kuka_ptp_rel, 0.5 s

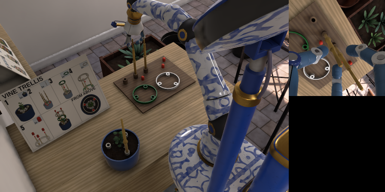R joints 16 44 23 58 -18 65 69, 706 -58 258, 27 -3 -96, 40 -91 14, 34, tips 0 -24 147, 22 13 147, -21 12 147. Torso joints 592. Base. Camera -258 543 1101, 56 -38 -74, -60 -80 -5

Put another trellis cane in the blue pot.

PTP_REL {A1 -0.78, A2 4.17, A3 -1.20, A4 -0.18, A5 -0.04, A6 -0.98, A7 -0.07}
GRIP(16.8)
SET_thumb({thumb_x 0.0, thumb_y 0.8, thumb_z 0.0})
SET_index({index_x 0.3, index_y -0.1, index_z -0.5})
SET_middle({middle_x -0.1, middle_y 0.5, middle_z -1.0})
